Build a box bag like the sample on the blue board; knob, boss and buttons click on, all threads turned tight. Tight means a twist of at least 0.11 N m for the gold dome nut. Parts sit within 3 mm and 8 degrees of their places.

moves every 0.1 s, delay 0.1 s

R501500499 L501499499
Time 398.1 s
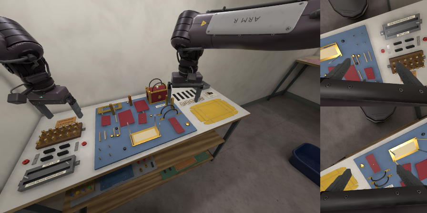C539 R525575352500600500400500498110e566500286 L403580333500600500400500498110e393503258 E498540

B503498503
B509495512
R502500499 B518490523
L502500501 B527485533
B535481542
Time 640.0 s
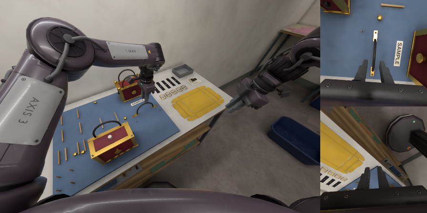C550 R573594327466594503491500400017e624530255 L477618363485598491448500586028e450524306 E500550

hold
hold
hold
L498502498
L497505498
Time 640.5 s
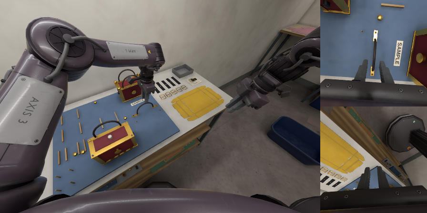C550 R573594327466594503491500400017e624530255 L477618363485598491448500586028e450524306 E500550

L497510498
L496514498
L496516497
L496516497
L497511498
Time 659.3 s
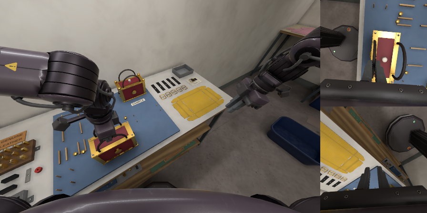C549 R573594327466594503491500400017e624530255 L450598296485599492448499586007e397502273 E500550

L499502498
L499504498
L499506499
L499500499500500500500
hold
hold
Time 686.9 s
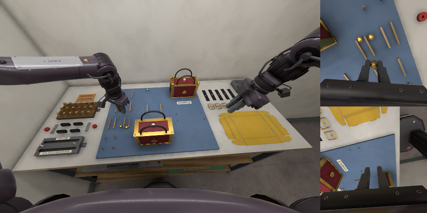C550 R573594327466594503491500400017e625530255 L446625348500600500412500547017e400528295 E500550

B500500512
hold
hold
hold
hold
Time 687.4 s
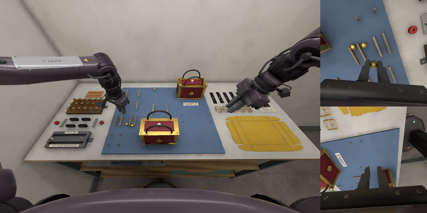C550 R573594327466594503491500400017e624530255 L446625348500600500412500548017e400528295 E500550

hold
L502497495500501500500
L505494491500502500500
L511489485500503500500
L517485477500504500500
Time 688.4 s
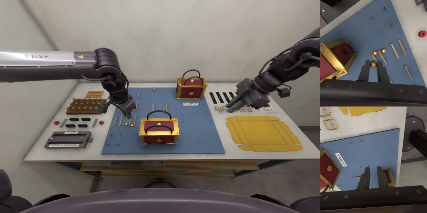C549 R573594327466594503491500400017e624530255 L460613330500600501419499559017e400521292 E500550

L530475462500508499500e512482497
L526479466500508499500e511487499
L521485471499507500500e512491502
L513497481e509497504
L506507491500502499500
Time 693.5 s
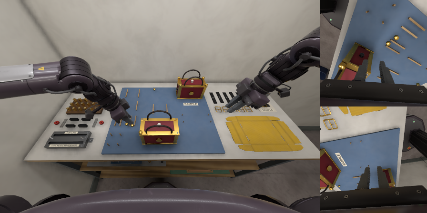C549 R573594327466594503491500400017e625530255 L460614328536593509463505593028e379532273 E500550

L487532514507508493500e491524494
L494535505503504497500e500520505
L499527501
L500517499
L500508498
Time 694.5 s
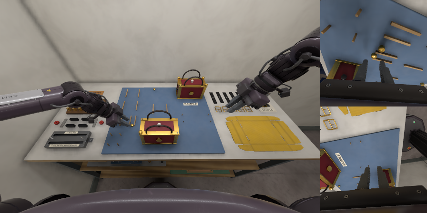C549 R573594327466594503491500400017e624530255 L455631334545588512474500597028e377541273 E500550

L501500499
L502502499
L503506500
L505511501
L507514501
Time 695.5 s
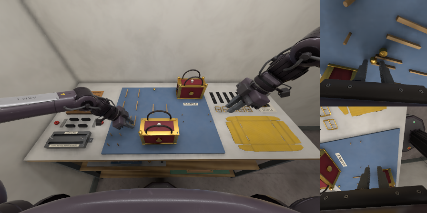C549 R573594327466594503491500400017e624530255 L460640335545588512474500597028e381544279 E500550

hold
L499499499500499500472
hold
hold
hold
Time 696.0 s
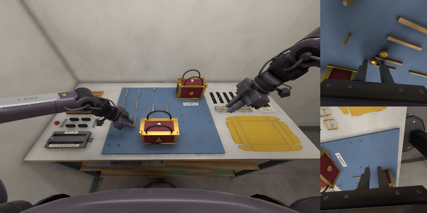C549 R573594327466594503491500400017e624530255 L460640335545588512474500596028e381544279 E500550

hold
hold
hold
hold
L500493499
L500486499
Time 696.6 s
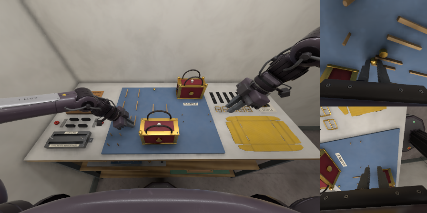C549 R573594327466594503491500400017e624530255 L460640335545588512474500596017e381544279 E500550

L501476498
L504466498e499486496
L509459498e501483498
L514457497500501500500e504484501
L517456497e506483503
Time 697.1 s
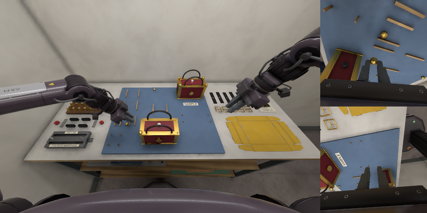C549 R573594327466594503491500400017e624530255 L464620335545588512474500597017e380537276 E500550

L518456497
L518455496
L518456497
L520458496
L523461496e514481509
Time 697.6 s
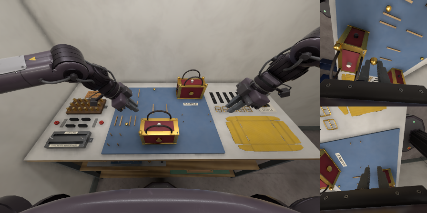C549 R573594327466594503491500400017e624530255 L474596333545588512474500597017e383528278 E500550

L530469495500501500500e519480513
L538478494e524483519
L547487494500502500500e530486525
L553495493500503500500e537487528
L555503492e540492528
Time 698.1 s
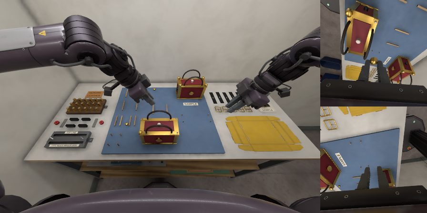C549 R573594327466594503491500400017e624530255 L497586330545589511477500597017e399518289 E500550

L552509492501502499500e540498527
L544521493e535506525
L533532495e530513522
L518531497500500499500e519514515
L507524498e510511509
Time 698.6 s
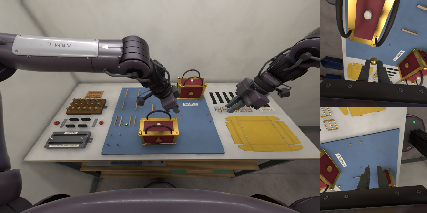C550 R573594327466594503491500400017e624530255 L519598327546588510479500598017e416521301 E500550

L500516499
L499509499
hold
hold
hold
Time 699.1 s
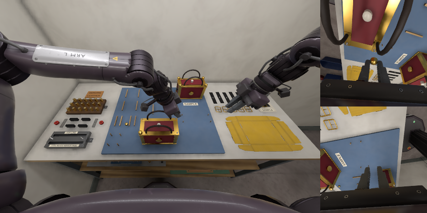C549 R573594327466594503491500400017e624530255 L520603328546588510479500598017e417523302 E500550

L498500499
hold
hold
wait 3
L498499498
hold
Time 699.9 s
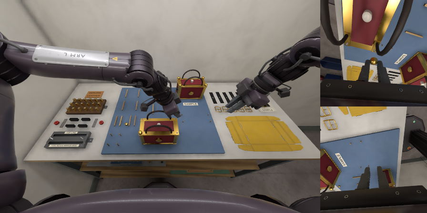C549 R573594327466594503491500400017e624530255 L519603327546588510479500598017e417523302 E500550

hold
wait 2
L499501499
L499502499
L499504499
L499505499
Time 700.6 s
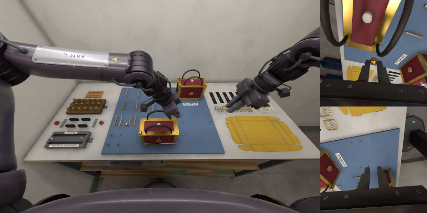C549 R573594327466594503491500400017e624530255 L519604327546588510479500598017e416524302 E500550

L499505499
L499504499
L499504499
L499504499
L499504498
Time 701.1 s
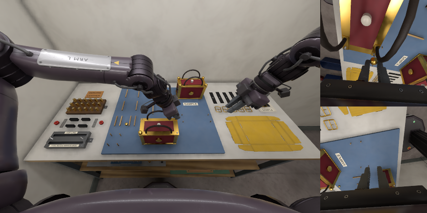C549 R573594327466594503491500400017e624530255 L519607327546588510479500598017e417526303 E500550

L499505498
L499505499
L499504499
L499504499
L499504499
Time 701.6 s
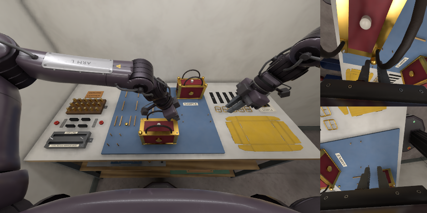C549 R573594327466594503491500400017e624530255 L519610327546588510479500598017e417527304 E500550

L498503499
L499499499
hold
hold
hold
hold
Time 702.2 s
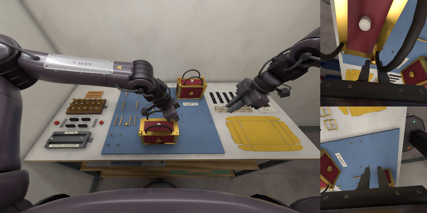C549 R573594327466594503491500400017e624530255 L519610327546588510479500598017e417527304 E500550

hold
L499499499500500500510
L499499499500500500507
hold
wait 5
R498499499501497500509 L495494498
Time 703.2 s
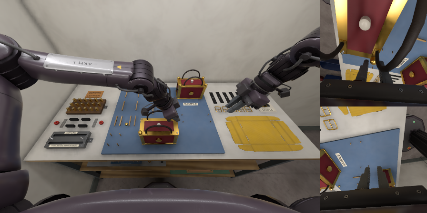C549 R573594327466594503491500400017e624530255 L519610328546588510479500598024e417527304 E500550

R496500499502494499500 L492487497
R492500498504488498500 L490476497
R489501498506482498500 L489467496
R486501498508476497500 L490461497
R484502498510470496500 L489461499e492482487
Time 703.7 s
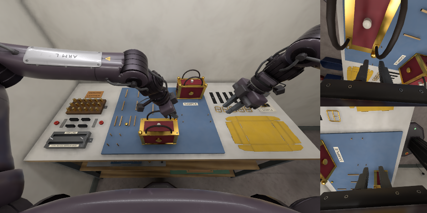C550 R570595327467594503509506401026e623529256 L516601327546588510479500598024e412523300 E500550

R483502499511467496500e492488510 L476471499499501501500e483486484
R483502499510466496500e491487511 L460483499499502502500e472495481
R481502499510466496500e491488512 L448493500500502502500e465502477
R480503499510466496500e490488512 L442498500500502502500e463506474
R482502499509465496500 L440500499500502503500e466508472
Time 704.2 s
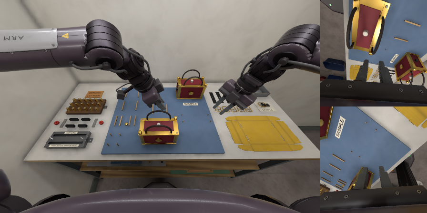C549 R560597327474597502571521432026e618522263 L496587327544589509481500598024e395519286 E500550

R483502498509465496500 L441500499500503503500e469509471
R483502498508465497500e490495515 L441500499499503503500e473510471
R483502499507465497500e490497517 L441500499499502503500e477510472
R483503499507465497500e488493516 L441501500500502503500e481510473
R483503499507465496500 L440501501500503504500
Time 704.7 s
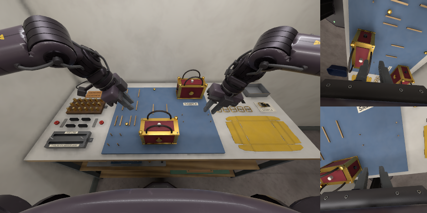C549 R552598327479598501597521489026e614519269 L466587327540591506485500599024e381524272 E500550

R482502499507465496500 L440500500499503504500
R483502499506465497500 L440500500499502503500
R483502499506465497500e486495515 L442501500500502503500e492507484
R483502499506464497500e485497516 L448504500500502503500e496500486
R484503498505464497500 L466512499
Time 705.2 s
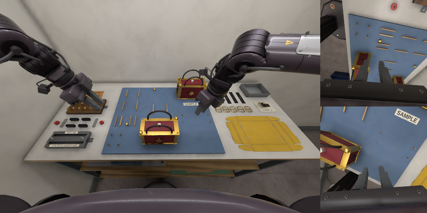C549 R542600327486599501579510561026e606514278 L431588328536593503491500600024e373531258 E500550

R484503499504465497500 L485518499500501502500
R485503499504465497500 L496513500
R484502499503464497500 L500504500
R484502499503464497500e476488511
R484502498503464497500
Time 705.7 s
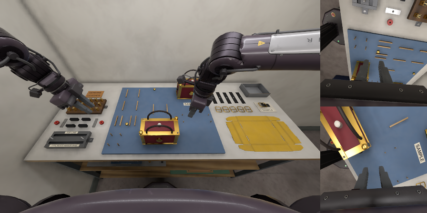C550 R533602327491600500528502596026e597510283 L424594328535594503492500600024e372532257 E500550

R484502498502464497500
R484502499502464497500
R484503499502465497500
R486502499501468497500
R488501499500473498500
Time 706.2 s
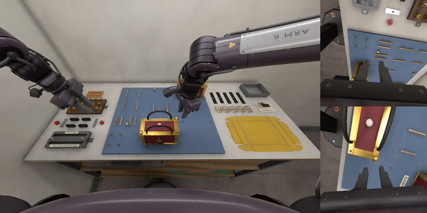C549 R523604327498600500455499589026e582504288 L424594328534594503492500600024e373532257 E500550

R491501499500478499500e482494502
R495501498500485499500
R497500498500491499500
hold
hold
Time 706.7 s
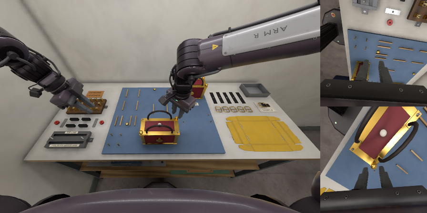C549 R518604327501600500429501570026e576501289 L425594328534594503492500600024e373532257 E500550

hold
hold
hold
R502500499 L503499499
hold
hold
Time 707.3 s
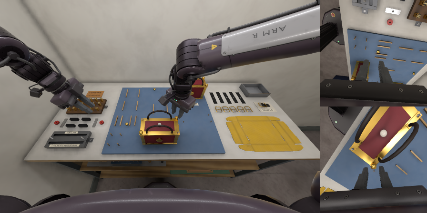C549 R519604327501600500429501571026e576501289 L425594328534594503492500600024e373532257 E500550

hold
R501499498
R501500498
R501502499
R501506499
R501512499
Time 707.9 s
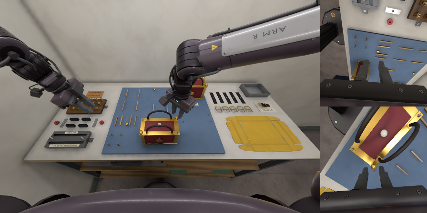C549 R519605327501600500429501571026e576502290 L425594328534594503492500600024e373532257 E500550

R502515499
R502513499500499501500
R502508499
R502504498
hold
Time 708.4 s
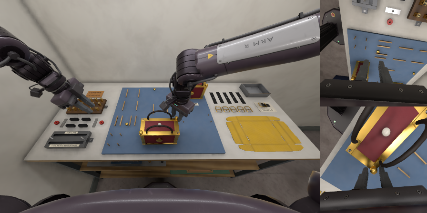C550 R519611327500600500429500570026e576505292 L425594328534594503492500600024e373532257 E500550

R500499499
hold
hold
hold
L506500497499498501503
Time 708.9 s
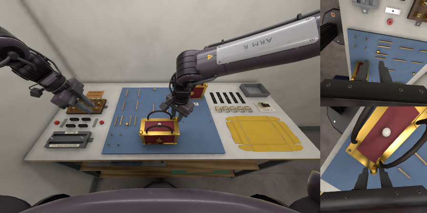C549 R519611327500600500429500570026e576505292 L425594328535594503492500600024e373532257 E500550

L512501495498496502500
L521503492498493504500
L530504488497489506500
L540506484495486507500e512484519
L549508482494483508500e518478527
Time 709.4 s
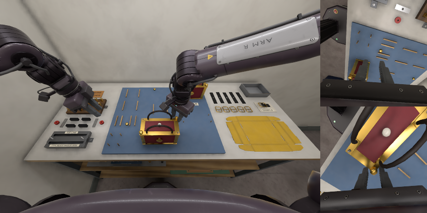C549 R519611327500600500429500570026e576505292 L436596324527596502478504597027e374530260 E500550

L553509481495481509500e525477535
L554509480496480509500e533477540
L552509480496480509500e541477543
L550508481497480509500e546480542
L543507484498483507500e546486535
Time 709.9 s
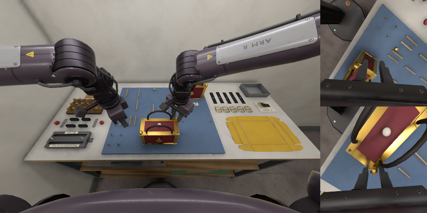C549 R519612327500600500429500570026e576505292 L467602313507600501441503580027e395515283 E500550

L534506486499487506500
L523503490499491504500
L513501494499494502500
L505500497
hold
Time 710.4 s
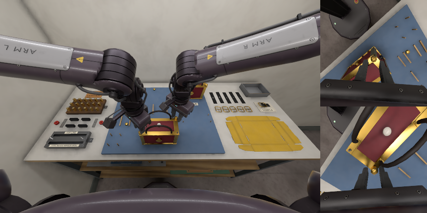C550 R519611327500600500429500570026e576505292 L478604308499600499429500570027e409512292 E500550

hold
hold
hold
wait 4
L499503499
L499507499
